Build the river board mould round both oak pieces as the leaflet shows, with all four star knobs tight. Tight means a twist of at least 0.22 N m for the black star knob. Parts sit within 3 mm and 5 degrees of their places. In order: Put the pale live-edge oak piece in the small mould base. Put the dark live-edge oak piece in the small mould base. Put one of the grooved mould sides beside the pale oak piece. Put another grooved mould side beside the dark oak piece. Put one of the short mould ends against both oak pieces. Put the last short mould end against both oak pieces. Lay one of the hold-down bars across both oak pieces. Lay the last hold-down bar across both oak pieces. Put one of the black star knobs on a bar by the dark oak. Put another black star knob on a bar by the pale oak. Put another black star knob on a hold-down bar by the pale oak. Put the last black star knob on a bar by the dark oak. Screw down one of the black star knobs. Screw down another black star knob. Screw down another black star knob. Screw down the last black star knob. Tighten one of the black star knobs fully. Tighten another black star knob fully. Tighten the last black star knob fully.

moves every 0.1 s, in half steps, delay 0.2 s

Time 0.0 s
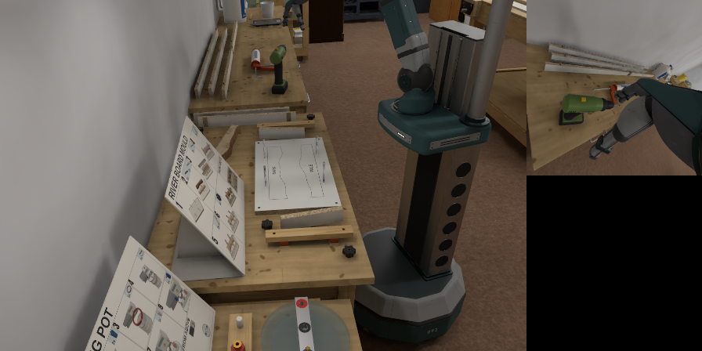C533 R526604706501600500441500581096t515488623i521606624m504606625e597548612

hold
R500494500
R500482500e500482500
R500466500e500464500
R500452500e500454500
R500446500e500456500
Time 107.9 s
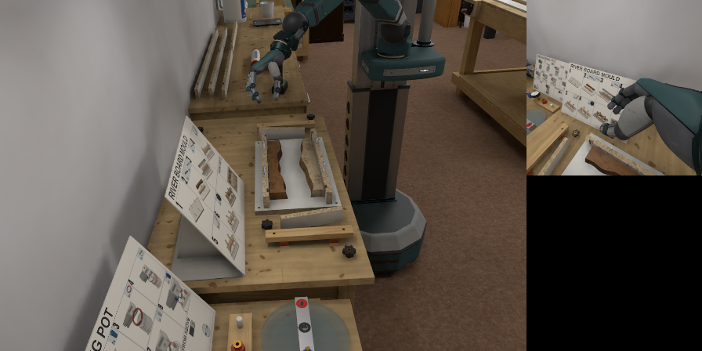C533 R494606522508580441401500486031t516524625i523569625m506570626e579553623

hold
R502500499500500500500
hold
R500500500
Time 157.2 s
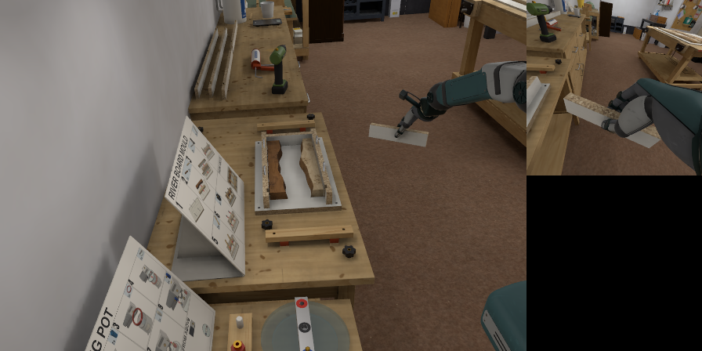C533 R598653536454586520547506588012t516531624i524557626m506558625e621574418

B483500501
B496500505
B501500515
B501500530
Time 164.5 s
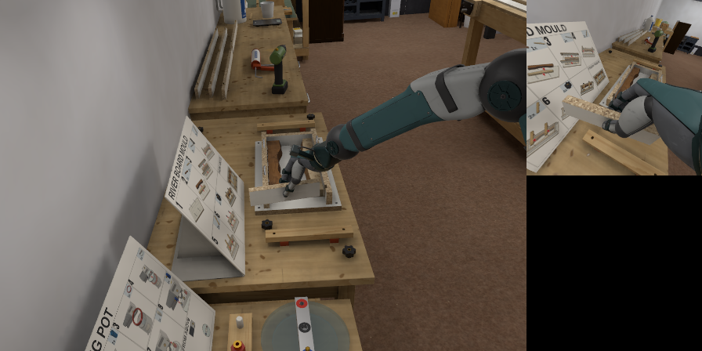C533 R510646468451587495496504600012t514530624i523557626m506558625e587553384

B500500425
B500500429
B500500437
B500500446
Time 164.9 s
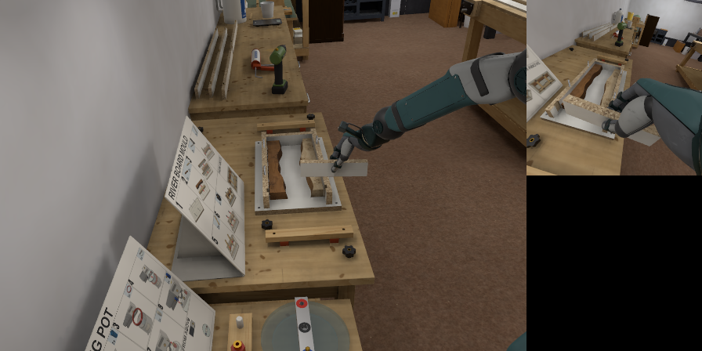C533 R547646491451587506518504598012t515530624i523557626m506558625e603553392

B500500458
R499498498 B500500471
B500500485
R496500498 B505500495
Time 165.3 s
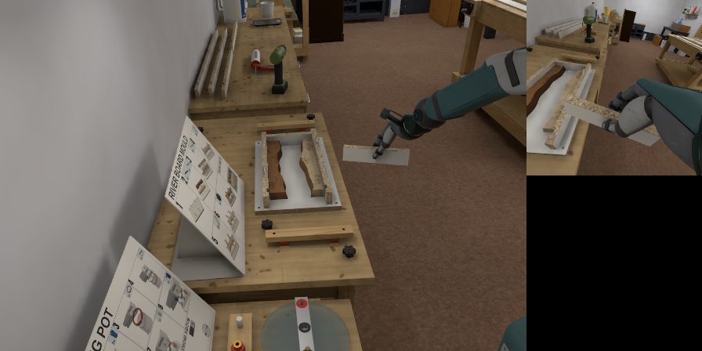C533 R574646502452587513533504594012t515530624i523557626m506558625e613553395

B516500500
B527500500
B528500499
B518500499
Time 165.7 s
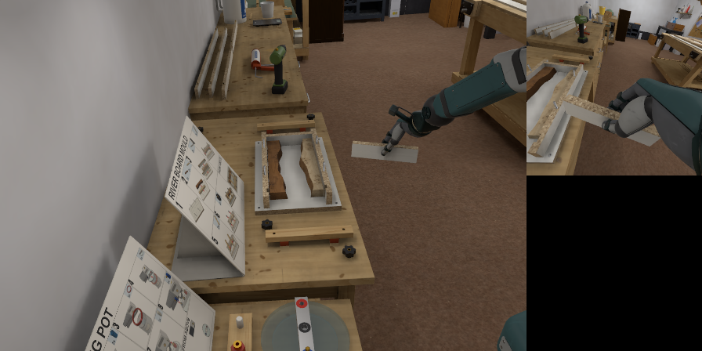C533 R577646506452587514534504594012t515530624i523557626m506558625e614553401

R501494494
hold
hold
hold
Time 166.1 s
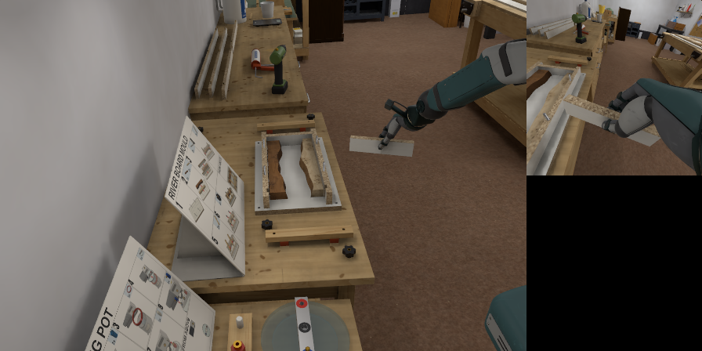C533 R577646513452587514534504594012t515530624i523557626m506558625e614553406

hold
hold
hold
hold
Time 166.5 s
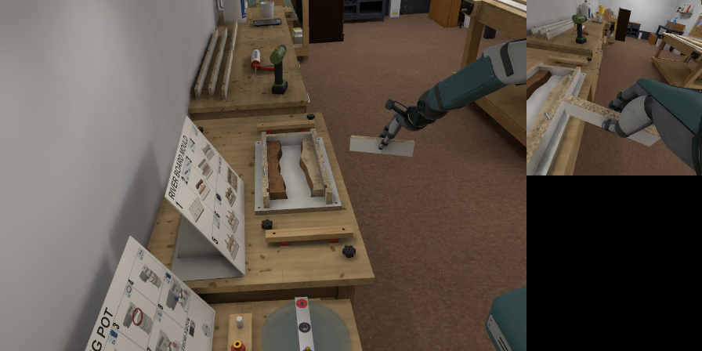C533 R577646513452587514534504594012t515530624i523557626m506558625e614553406

R483504497500498500500
R462508493500494500500
R440514489502490499500
R423518487502486499500
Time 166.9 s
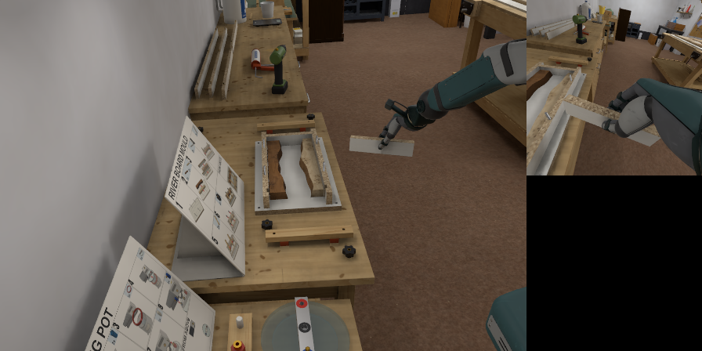C533 R575647512452587513533504594012t515530624i523557626m506558625e613554406

R411520484502484499500
R405520483500484500500
R403522482501486502500
R401522484501486502500
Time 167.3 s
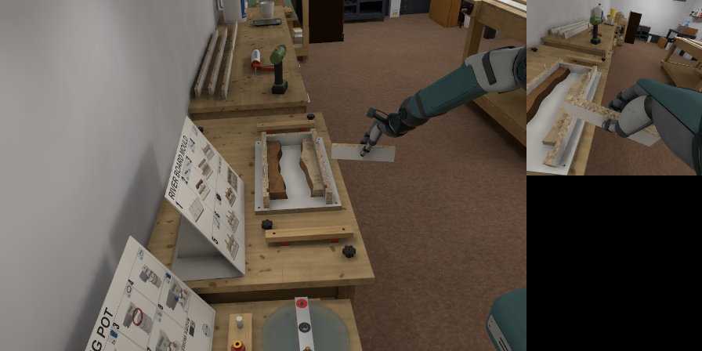C533 R558651510452587509523503597012t515530624i523557626m506558625e605558407

R401520484503484500500
R403522482503484500500
R404524481503486500500
R405524483500486500500
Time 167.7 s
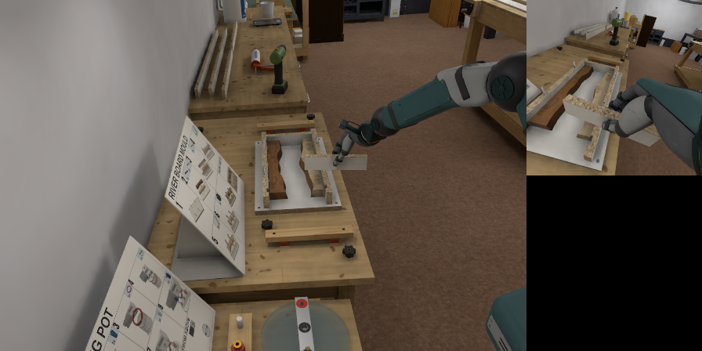C533 R537656506451587504512502599012t515530624i523557626m506558625e596566408

R415524483500488500500
R429526485501490502500
R451524491503492500500
R471522494
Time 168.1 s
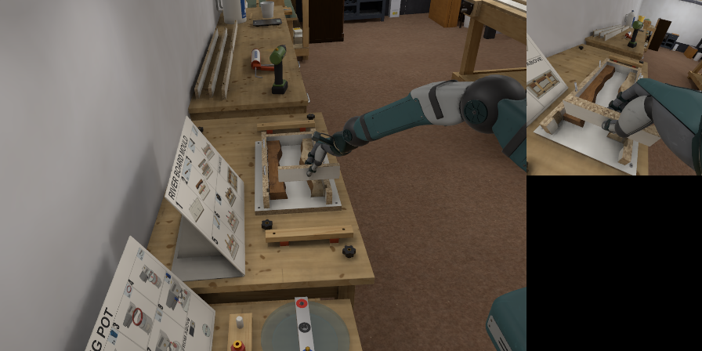C533 R519661503451587499502502600012t515530624i523557626m506558625e588576408

R488514497
hold
hold
hold
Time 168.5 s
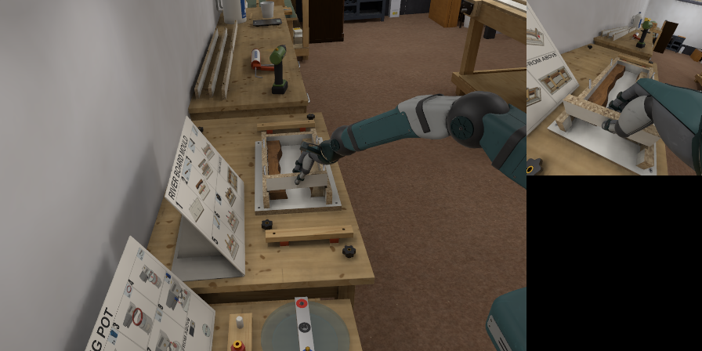C533 R513665502451587499499501600012t515530624i523557626m506558625e586580409

R500498500500500500500
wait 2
R501500502498502501500
R501502502
R503502500497504502500
R503500500
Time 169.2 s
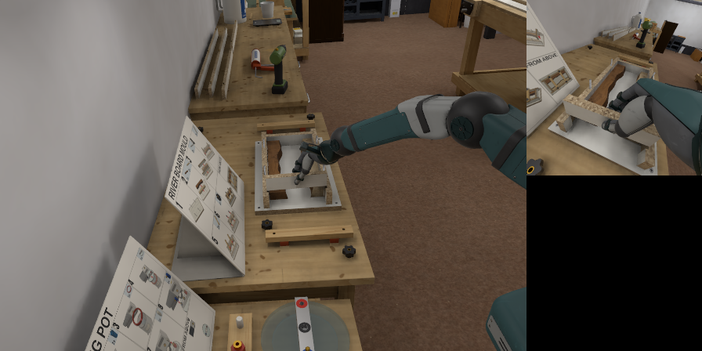C533 R513665502450587499500502600012t515530624i523557626m506558625e586580409

R501500502497502500500
R501502502497502500500
R501506502498502501500
R503508500
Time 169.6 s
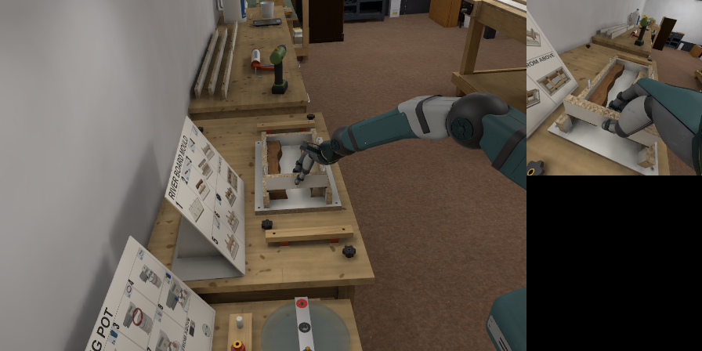C533 R513666502450586498502504600012t515530624i523557626m506558625e586580409

R502508499i497481491
R500508500
R500510500
R500508500
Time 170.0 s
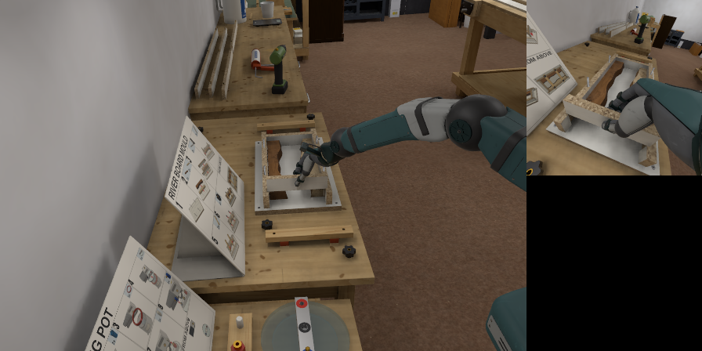C533 R513667502449586498503504600012t516530625i525556626m506558625e586582409

Ri492482492m500493497
hold
hold
R500500500
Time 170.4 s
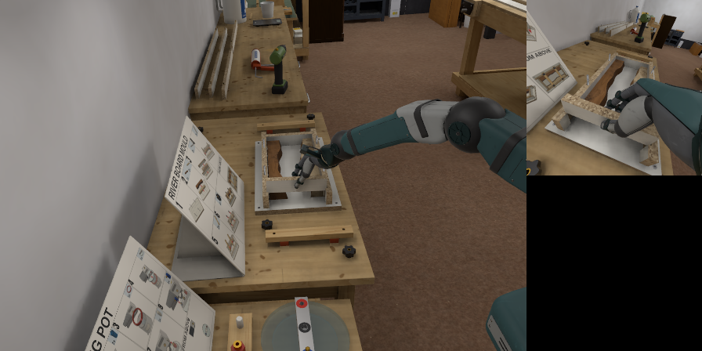C533 R513669502449586498503504600012t516530625i523557626m506558625e586582410

R500502500
R502504499
R503506500
R503504500
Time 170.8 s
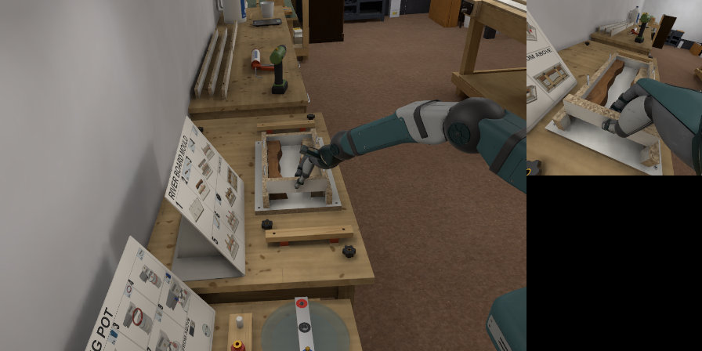C533 R513669502449586498502504600012t515530625i518557626m506558625e586583410

hold
Rt504527490
hold
hold
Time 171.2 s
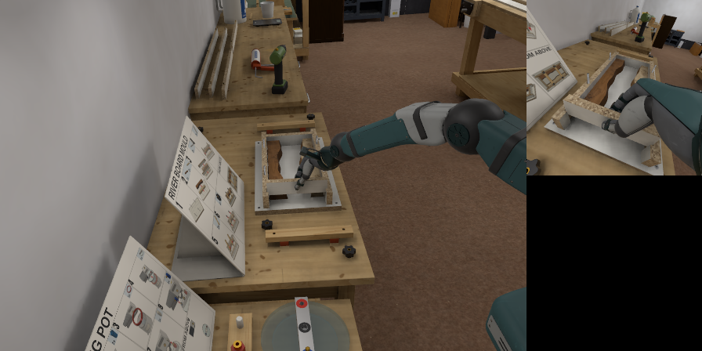C533 R513670502449586498502504600012t515530625i518557626m506558625e585583410

hold
hold
R504500502
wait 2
R503498500
Rt503527491
hold
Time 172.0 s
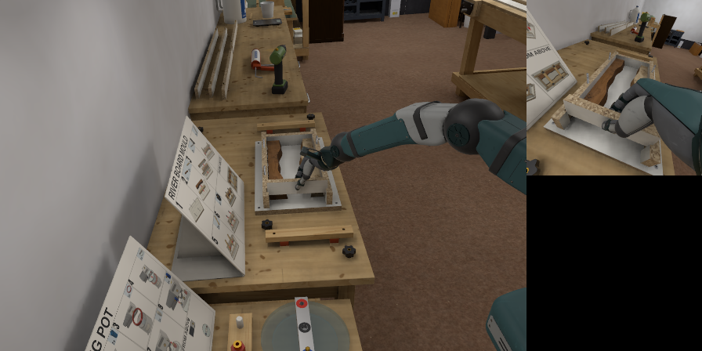C533 R514670502449586498502504600012t515530625i518557626m506558625e586583410

R501504502
R503508500
R503510500
R501510502
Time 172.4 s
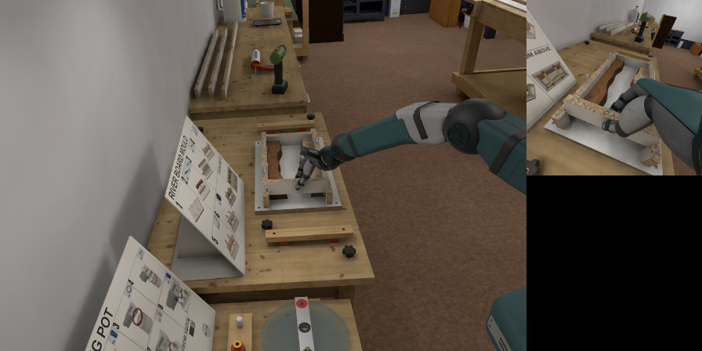C533 R514671502449586498503504600012t514530625i518557626m506558625e586584410

R501512502
R503512500
R503512500
R502512499t503528490
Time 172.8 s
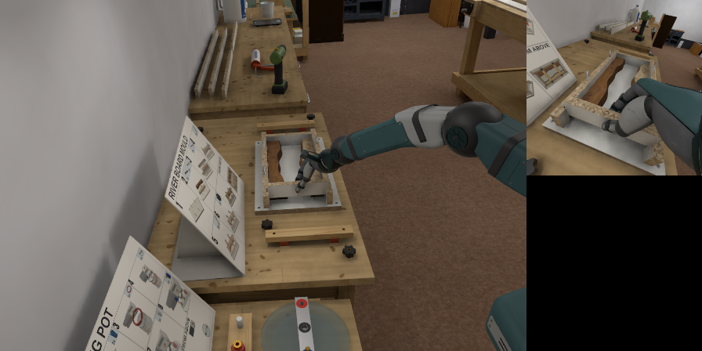C533 R514673502449586498503504600012t514530625i518556626m506558625e585585410

R503512500
R503510500
R501510502
R501512502
